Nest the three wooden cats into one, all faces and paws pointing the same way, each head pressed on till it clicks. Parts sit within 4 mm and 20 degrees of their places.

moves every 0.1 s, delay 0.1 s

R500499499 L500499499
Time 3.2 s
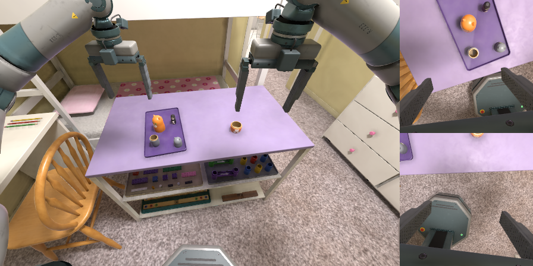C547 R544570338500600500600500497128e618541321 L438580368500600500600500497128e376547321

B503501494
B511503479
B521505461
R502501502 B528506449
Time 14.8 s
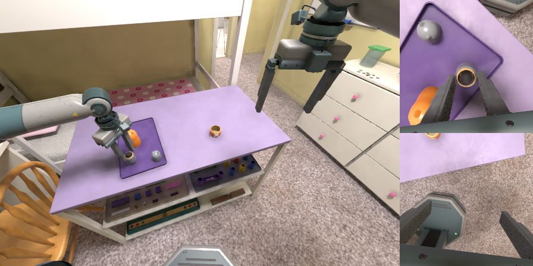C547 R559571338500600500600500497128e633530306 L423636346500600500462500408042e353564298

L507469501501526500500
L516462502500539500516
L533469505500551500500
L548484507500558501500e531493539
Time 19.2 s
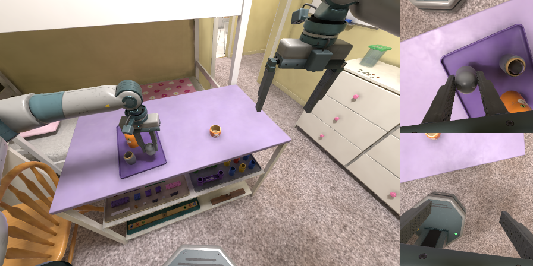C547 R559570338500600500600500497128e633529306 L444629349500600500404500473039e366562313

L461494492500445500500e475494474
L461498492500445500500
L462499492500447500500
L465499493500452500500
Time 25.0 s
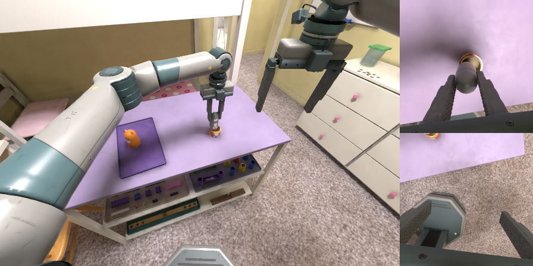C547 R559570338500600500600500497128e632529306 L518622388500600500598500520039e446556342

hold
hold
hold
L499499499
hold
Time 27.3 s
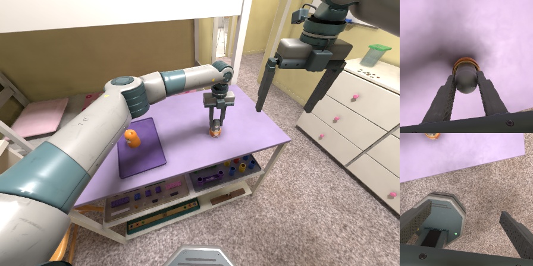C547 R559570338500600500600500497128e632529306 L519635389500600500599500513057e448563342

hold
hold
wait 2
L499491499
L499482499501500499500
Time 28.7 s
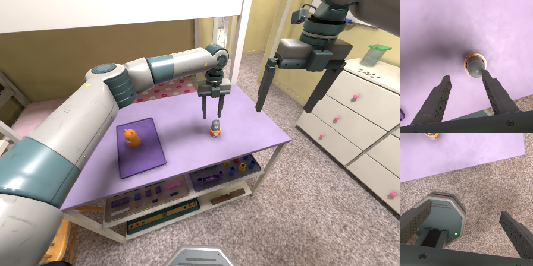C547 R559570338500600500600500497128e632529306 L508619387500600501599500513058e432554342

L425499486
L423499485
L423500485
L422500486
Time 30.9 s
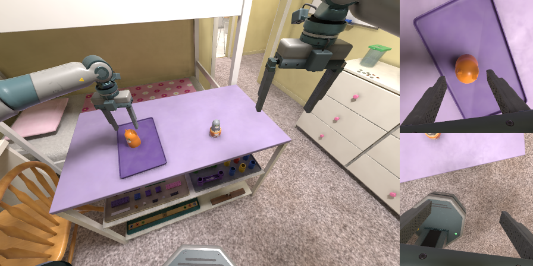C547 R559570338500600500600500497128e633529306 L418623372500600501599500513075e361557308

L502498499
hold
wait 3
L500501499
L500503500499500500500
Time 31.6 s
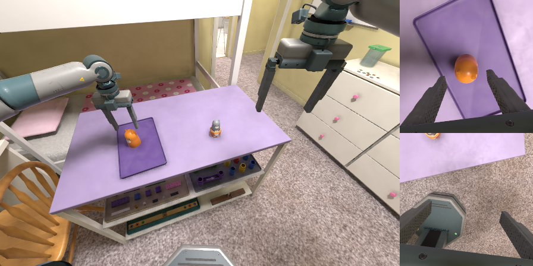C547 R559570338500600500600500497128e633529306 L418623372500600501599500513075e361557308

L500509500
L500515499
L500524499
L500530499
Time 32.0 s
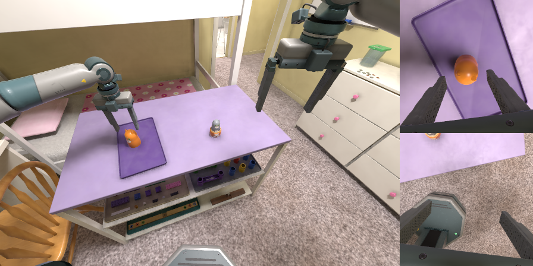C547 R559570338500600500600500497128e633529306 L418626372500600500599500513075e361559309

L500534499
L500535499
L500531499
L500526499
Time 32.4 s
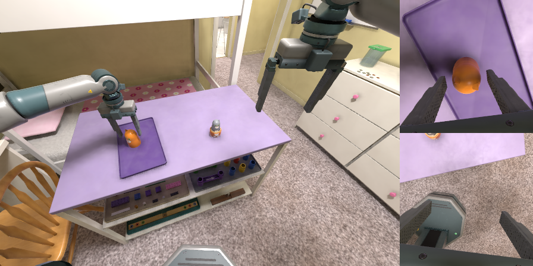C547 R559570338500600500600500497128e633529306 L418637372500600499599500513075e362564309

L501517499
L501511499
hold
hold
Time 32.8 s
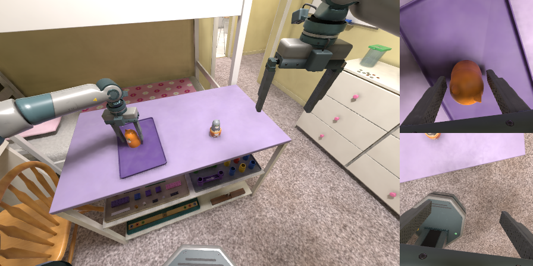C547 R559570338500600500600500497128e633529306 L418643372500600500599500513075e362566309

hold
L500499499500500500460
L500499499500500500460
L500499499500500501460
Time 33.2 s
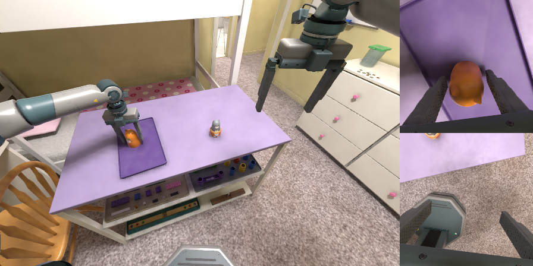C547 R559570338500600500600500497128e633529306 L418644372500600500599500513057e362566309

L500499499500500501490
L500499499500500500490
L500499499500500500490
hold
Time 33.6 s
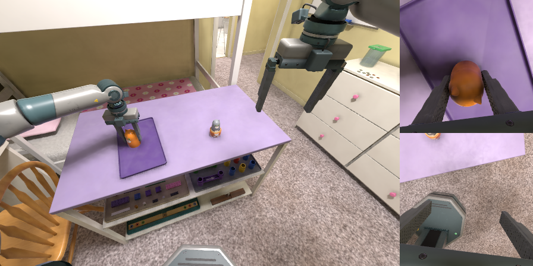C547 R559570338500600500600500497128e633529306 L418644372500600500599500513057e362566309

hold
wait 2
L501491499
L502482499501499500500
L508465500501498500500e502484504
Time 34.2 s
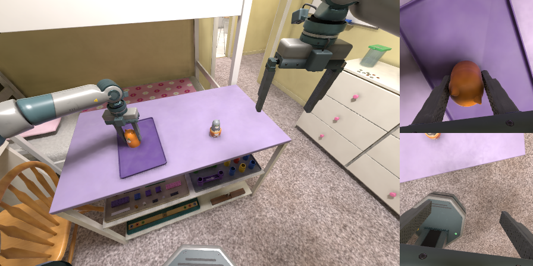C547 R559570338500600500600500497128e633529306 L418642372500600500599500513057e362566309

L516452502501496500500e507477510
L533443505500494500500
L549442507500492500500
L563450509499491500500
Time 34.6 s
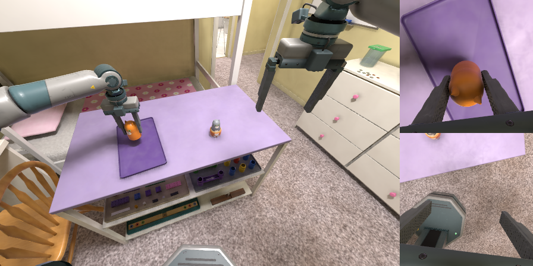C547 R559570338500600500600500497128e633529306 L426625374500600501598500519057e366557313

L571462510500490500500
L575477511500490500500
L576488511500490500500
L576496511500490500500
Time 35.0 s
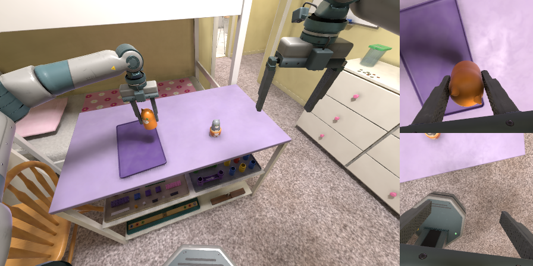C547 R559570338500600500600500497128e633529306 L449616378499600500595501530057e382553326

L576499511500489499500
L577499512501489499500
L577499512501489499500
L577499512501490500500
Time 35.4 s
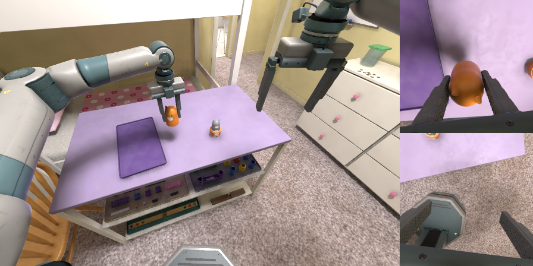C547 R559570338500600500600500497128e633529306 L474616382500600499591501541057e403553336

L576499511501490500500e571497519
L576499511501490500500e574497515
L575499511501489499500e575498511
L572500511501490499500e575500507
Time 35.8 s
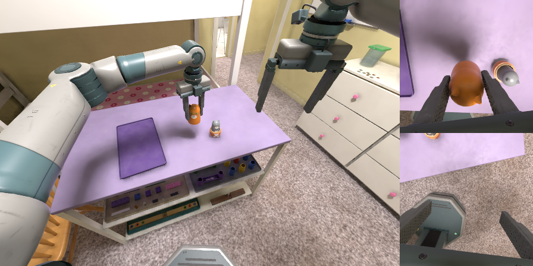C547 R559571338500600500600500497128e633529306 L499617385499600499586501552057e427553342

L565499511501491499500
L551499508501493500500
L535499505502495500500
L518499503
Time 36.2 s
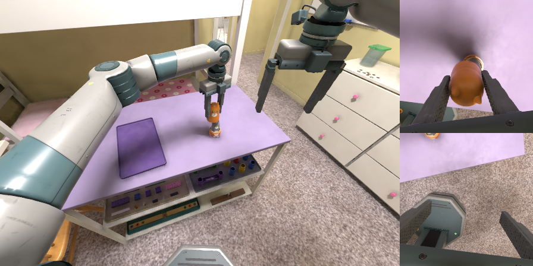C547 R559571338500600500600500497128e632529305 L518617388499600499581501559057e446553342

hold
hold
L499499499
hold
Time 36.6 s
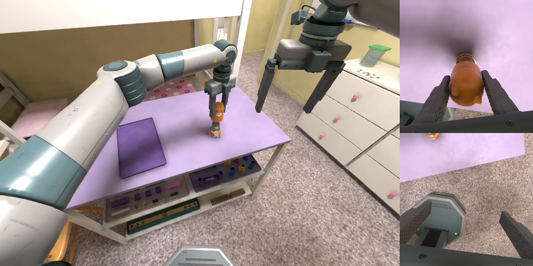C547 R559571338500600500600500497128e633529306 L520617389500600501580500560057e448553342

hold
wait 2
L497499499
hold
hold
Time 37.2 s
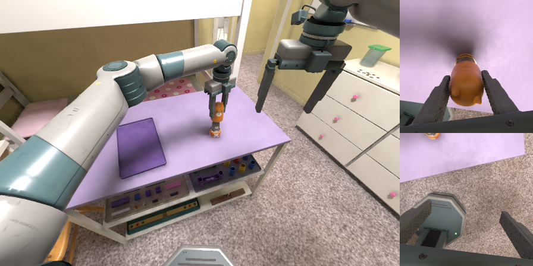C547 R559571338500600500600500497128e633529306 L520617389500600501580500560057e448553342

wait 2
L499503498
L499508497499500499500
L499517497
L499524498
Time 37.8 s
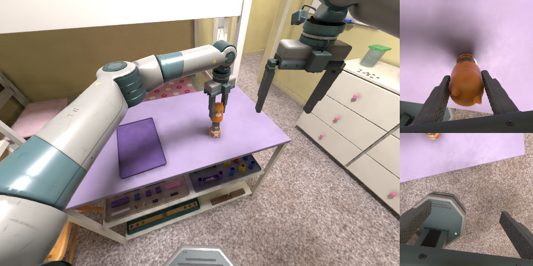C547 R559571338500600500600500497128e633529306 L519618389500600500580500560057e448554342

L499530499
L499532499
L500531499
L499527499
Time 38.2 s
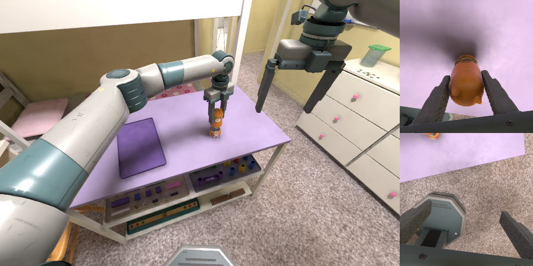C547 R559571338500600500600500497128e633529306 L519628389500600499580500560057e448560342

L499522499
L499516499
L499512499
L499511499
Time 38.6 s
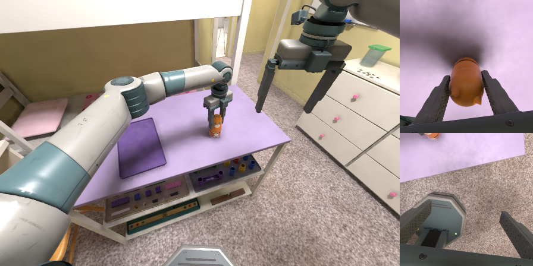C547 R559571338500600500600500497128e633529306 L520635389500600500580500560057e448563342

L499511499
L499510499
hold
hold
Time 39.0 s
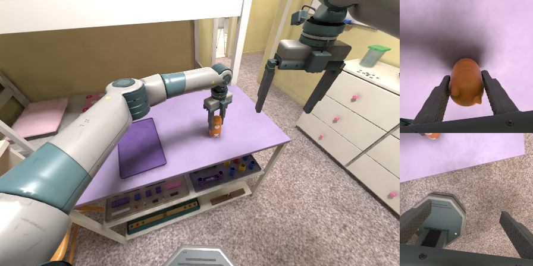C547 R559571338500600500600500497128e633530306 L520636389500600500580500560057e449564342

L499503498500500500500
L499499498
L499495498
L499491498
hold
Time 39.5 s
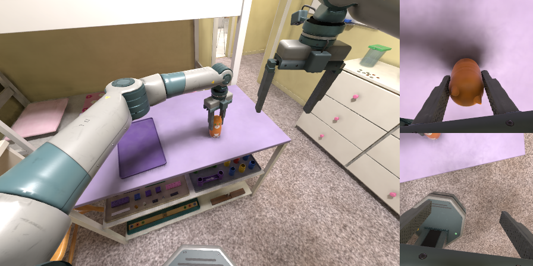C547 R559571338500600500600500497128e633529305 L520636389500600500580500560057e448563342

hold
hold
hold
L499498500
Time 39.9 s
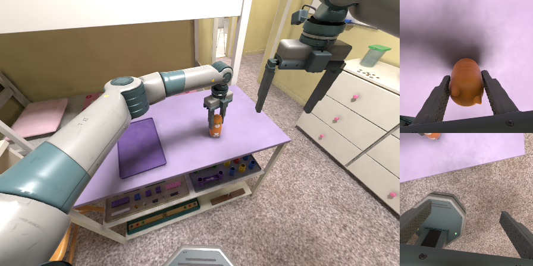C547 R559571338500600500600500497128e633529306 L520634389500600500580500560057e448563342

hold
L499499499
L499501499
L499503499
L499504499
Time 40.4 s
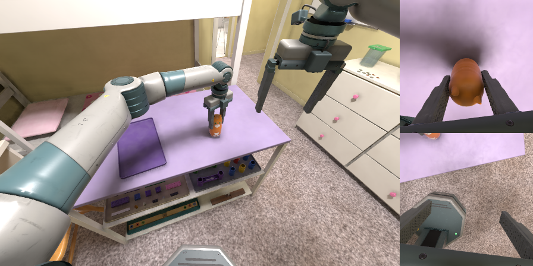C547 R559571338500600500600500497128e633529306 L520635389500600500580500560057e448563342

L499504499500500500533
hold
hold
hold
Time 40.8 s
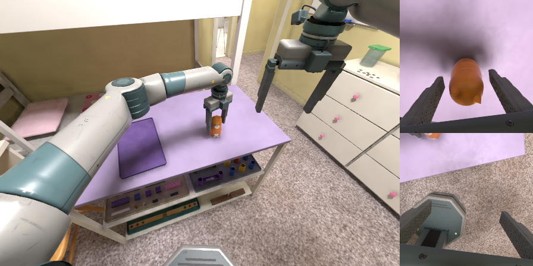C547 R559571338500600500600500497128e633529306 L520636389500600500580500560090e448564342

L499495498501500500538
L499489498
L499476499
L499461499500500500500
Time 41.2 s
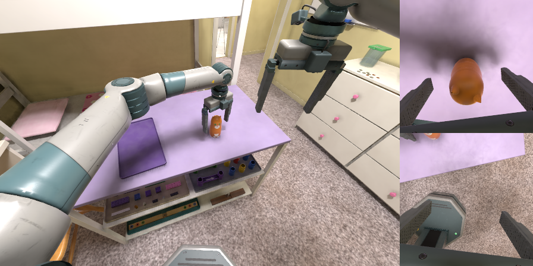C547 R559571338500600500600500497128e633529305 L520634389500600500580500560128e448562342

L499448499
L499439499
L498437496
L495437491
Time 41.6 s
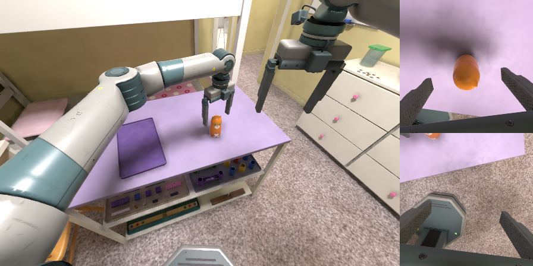C547 R559571338500600500600500497128e633529306 L519619389500600501580500560128e447552342

L491445483
L486457474
L484472470
L485486473
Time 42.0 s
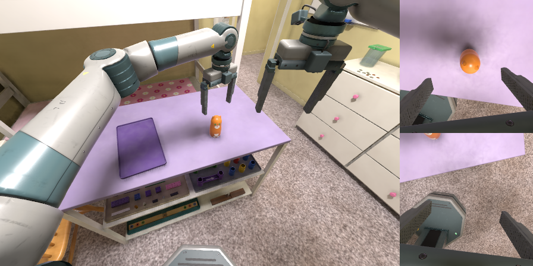C547 R559571338500600500600500497128e632529306 L517602384500600501580500560128e441544342

L489494480
hold
hold
hold
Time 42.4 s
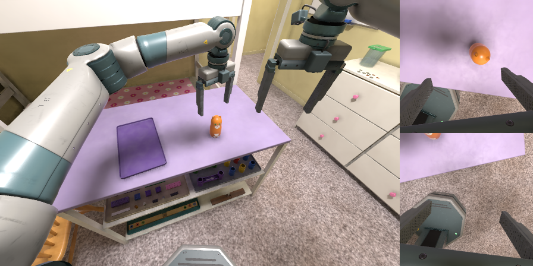C547 R559571338500600500600500497128e633529306 L514599378500600501580500560128e437543342

hold
hold
hold
hold
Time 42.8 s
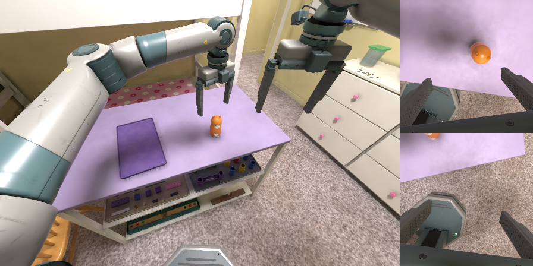C547 R559571338500600500600500497128e633529306 L514599378500600500580500560128e437543342

hold
hold
hold
hold
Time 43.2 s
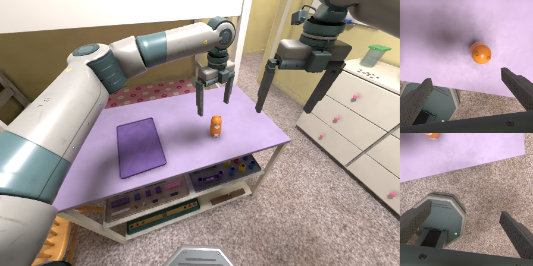C547 R559571338500600500600500497128e633529306 L514599378500600500580500560128e437543342

done
